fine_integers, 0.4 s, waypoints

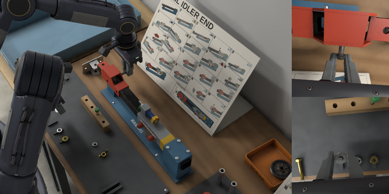R 325 82 68, 23 0 -97, 0 -100 0, 23. L 586 84 78, 0 0 -100, 0 100 0, 13. Base. Camera 54 -800 1206, 36 52 -78, 82 -57 0
32531,8240,6773,31178,-33,3614,2290,58596,8414,7800,-47,31382,-1,1316,0,0,0

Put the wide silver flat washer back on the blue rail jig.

39614,8165,9405,27296,-40,15308,11,55828,8483,7794,-52,31400,-16,0,0,-8,-6
